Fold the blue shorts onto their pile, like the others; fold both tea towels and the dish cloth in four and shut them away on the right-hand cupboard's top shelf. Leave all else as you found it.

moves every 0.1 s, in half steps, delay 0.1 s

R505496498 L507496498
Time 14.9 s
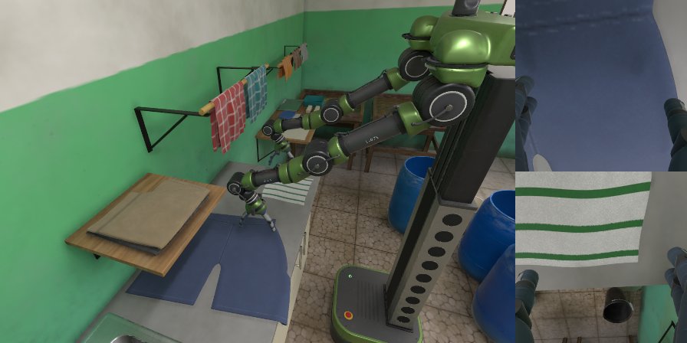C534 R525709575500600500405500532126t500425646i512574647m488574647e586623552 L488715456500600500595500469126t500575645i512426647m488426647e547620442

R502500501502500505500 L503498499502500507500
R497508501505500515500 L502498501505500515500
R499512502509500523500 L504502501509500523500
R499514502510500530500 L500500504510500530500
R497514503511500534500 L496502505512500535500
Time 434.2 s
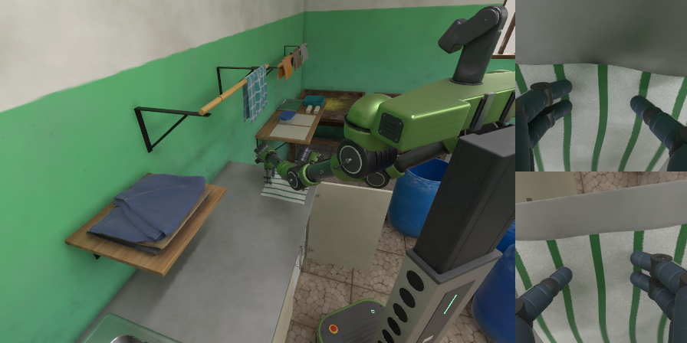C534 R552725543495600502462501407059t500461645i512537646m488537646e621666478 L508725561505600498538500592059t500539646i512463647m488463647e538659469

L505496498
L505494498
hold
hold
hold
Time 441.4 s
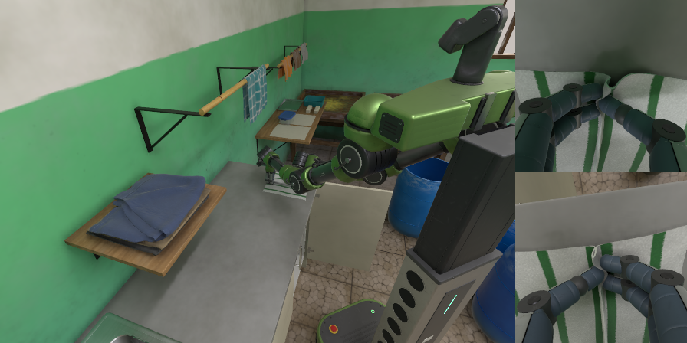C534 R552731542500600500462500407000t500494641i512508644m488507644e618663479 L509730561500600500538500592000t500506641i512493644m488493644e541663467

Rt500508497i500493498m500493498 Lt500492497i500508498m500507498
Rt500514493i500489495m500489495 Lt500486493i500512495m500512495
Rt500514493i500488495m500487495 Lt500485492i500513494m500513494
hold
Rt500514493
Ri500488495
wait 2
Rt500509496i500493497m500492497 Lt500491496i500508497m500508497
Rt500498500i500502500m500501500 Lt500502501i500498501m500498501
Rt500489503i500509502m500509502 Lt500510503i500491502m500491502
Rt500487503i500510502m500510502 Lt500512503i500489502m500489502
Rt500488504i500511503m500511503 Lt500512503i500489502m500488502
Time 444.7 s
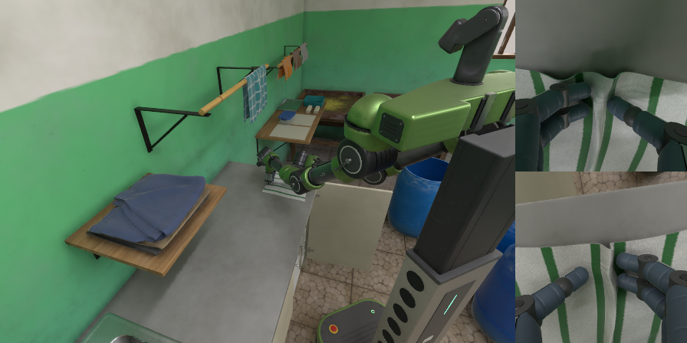C534 R552730542501600500462501407027t500479642i512523644m488523644e617663480 L508731560500600501538499592016t500514640i512482643m488481643e541663467

Rt500510499 Li500479504m500480504
Rt500505499i500496500m500497500 Li500484502m500484502
Rt500500501i500499501m500499501 Li500489501m500488501
Lm500492501
Rt500498501 Lt500503500i500493500m500492500
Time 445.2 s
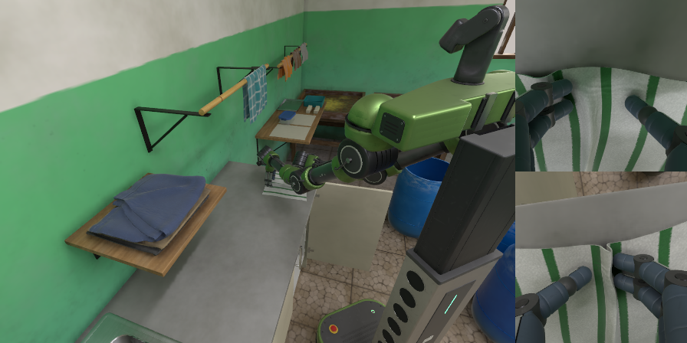C534 R552730542501600501462501407021t500482643i512520645m488520645e617663480 L509730561500600501538499592054t500533645i512462647m488462647e541662467

R503502499t500495501i500504501m500504501 Li500495500m500495500
Rt500488502i500510502m500511502 Li500497500m500496500
Rt500484502i500515502m500515502 Lt500495500i500503500m500503500
Rt500485501i500515501m500515501 Lt500486498i500511499m500512499
Rt500488500i500513501m500513501 Lt500477494i500518497m500519497
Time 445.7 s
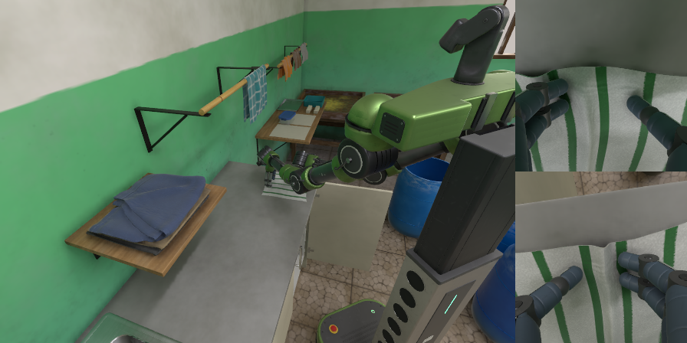C534 R552730543500600501462501407036t500472645i512525646m488526646e617662480 L509730561500600501538499592059t500535645i512459647m488459647e541662467

Rt500492500i500510501m500510501 Lt500479494i500519497m500519497
Ri500508501m500508501 Lt500512502i500498501m500498501
Rt500501500i500507501m500507501 Li500491503m500490503
Rt500505499i500498500m500498500 Li500486503m500486503
Rt500513498i500489499m500490499 Li500489502m500488502
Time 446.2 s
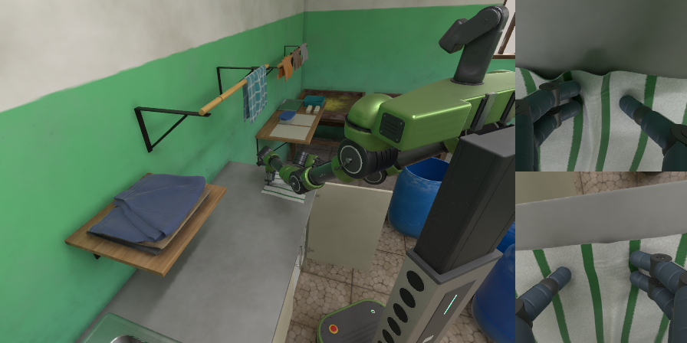C534 R552730543500600500462500407059t500460645i512537646m488537646e617662480 L509730561500600501538499592039t500527644i512471646m488472646e540663467

Rt500520495i500482497m500482497 Li500491501m500491501
Rt500520495i500482497m500482497 Lt500504500i500490500m500490500
Rt500509498i500492499m500492499 Li500492500
Rt500491503i500507502m500508502 Lm500493500
Rt500480505i500517503m500517503
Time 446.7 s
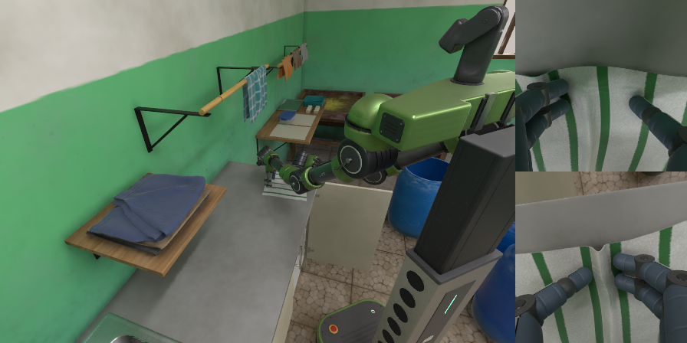C534 R552731542500600501462501407021t500482641i512520644m488520644e617663480 L508730561500600501538499592062t500538645i512459647m488459646e540662467

Rt500481504i500518503m500518503 Lt500498500i500498500m500498500
Ri500517502m500516502 Lt500492499i500506500m500506500
Rt500493500i500513501m500513501 Lt500484497i500513499m500513499
Rt500497500i500511501m500510501 Lt500481495i500517498m500518498
Rt500499500i500508500m500508500 Lt500487497m500514498
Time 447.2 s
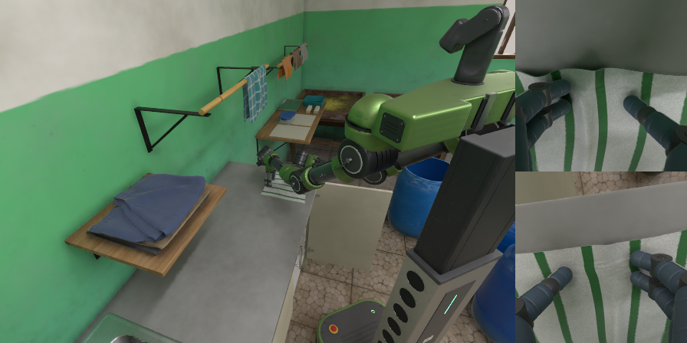C534 R552730543500600501462501407061t500461646i512539647m488539646e617662480 L508730561500600501538499592047t500528644i512464646m488464646e540662467

Rt500501500i500503500m500503500 Lt500512502i500497501m500497501
R503506497500500500500t500508499i500493500m500494500 L503500499500500500500t500518504i500488502m500489502
R503506497497500501500t500516497i500485499m500485499 L503502499497500501500t500517503i500486502m500486502
R505506498495500502500t500523494i500478497m500479497 L503504497493500502500t500508501i500487501m500488501
R504506500t500517496 Li500491501
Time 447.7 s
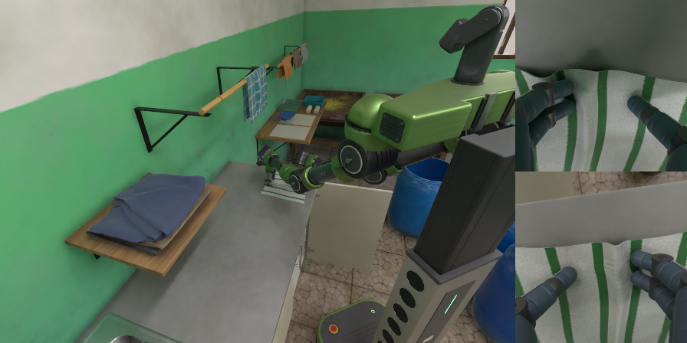C534 R552730542500600499462499407047t500470644i512535646m488534646e617662480 L508730561500600500538500592057t500537645i512463646m488463646e540662467

Rt500509499i500489499m500489499 Lm500495501
Rt500501502 L503506497i500501500m500502500
Rt500498503i500499502m500499502 Lt500503501i500504500m500504500
Rt500496502i500501501m500501501 Li500505500m500505500
Rt500490503i500507502m500507502 Lt500504501i500505500
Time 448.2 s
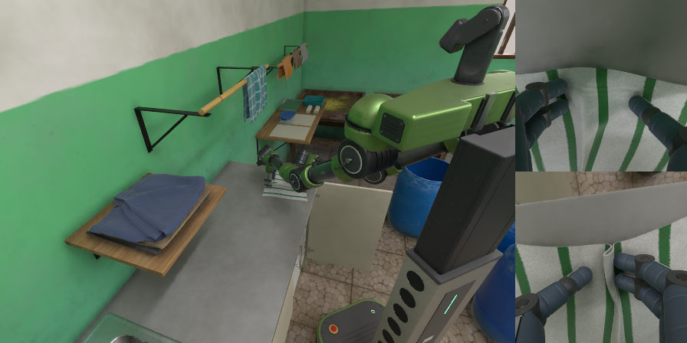C534 R552730542499600498462498407021t500482643i512521645m488521645e618662480 L508730561500600499538501592061t500537645i512459647m488460647e540661468

Rt500484503i500512502m500513502
Rt500483502i500514501m500514501 Li500503500
Rt500483502i500512501m500512501
Rt500486501i500509500m500509500
Rt500488501i500504500m500503500
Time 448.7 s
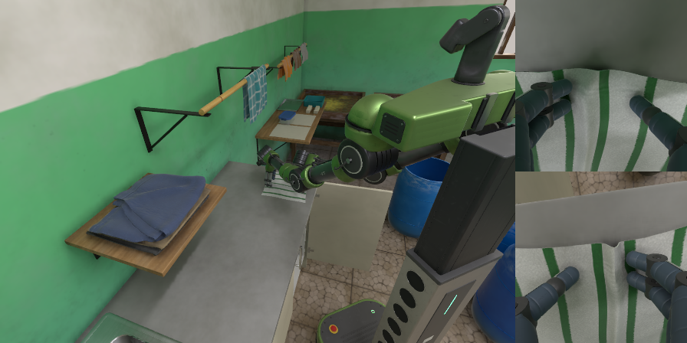C534 R552730542499600498462498407050t500467645i512535647m488535647e617662480 L508730561500600499538501592059t500538645i512463647m488462647e540661468

Rt500491501i500501500m500499500 Lt500504501
Rt500497501m500499500 Li500500499
Rt500508500i500495500m500495500
Rt500517497i500489498m500490498 Lt500503500
Rt500524495i500484497m500485497 Li500499500
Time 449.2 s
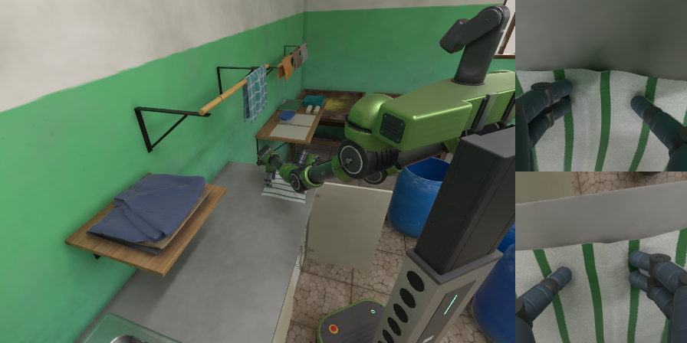C534 R552730542499600499462499407058t500461645i512536647m488536647e617662480 L508730561500600499538501592060t500539646i512464646m488462647e540661468

Rt500518496m500488498
Rt500508499i500492499 Lt500502500
Rt500501502i500497501m500497501
Rt500498503
Rt500497503i500500502m500500502 Lt500501500m500501499
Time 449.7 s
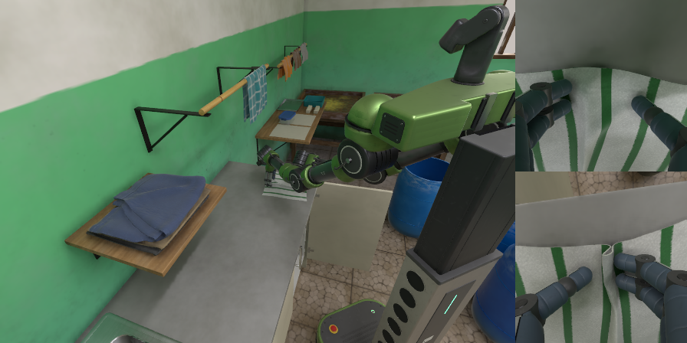C534 R552731542499600498462498407022t500482642i512521644m488522644e618662480 L508730561500600499538501592061t500540645i512463646m488462647e540661468

hold
Lt500500501
hold
hold
Lt500500501m500499501
Lt500499500
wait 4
Rt500497502
hold
hold
Rt500497501 Lt500499500
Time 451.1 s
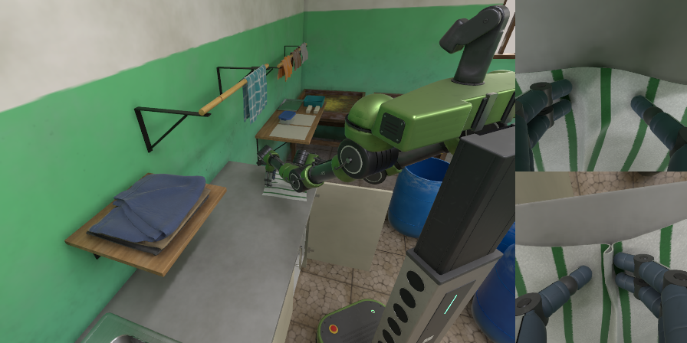C534 R552730542499600498462498407022t500482644i512521646m488521646e618662480 L509730561500600499538501593059t500539645i512463646m488463646e540661468

Lm500501499
Lt500498500
hold
hold
Lt500498501m500499501
hold
hold
hold
hold
hold
Lt500498500
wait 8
Rt500496501i500501500
Rt500491502i500505501m500505501 Lt500498499
Rt500486502i500510501m500510501
Rt500485501i500511500m500511500
Rt500485501i500511500m500511500
Rt500487501i500508500m500508500 Lt500500501
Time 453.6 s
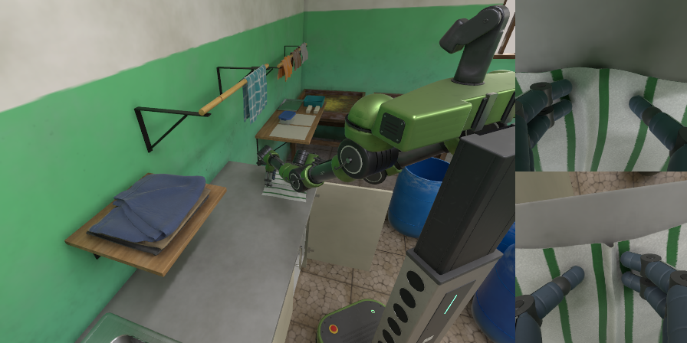C534 R552730542499600498462498407040t500472645i512529646m488530646e617662480 L508730561500600499538501592058t500537645i512463646m488463647e540661469

Rt500489500i500503500m500503500
Rm500500501 Lt500501501
Rt500493501i500499500m500499500
Rt500504501i500497500m500497500
Rt500514499i500491499m500491499
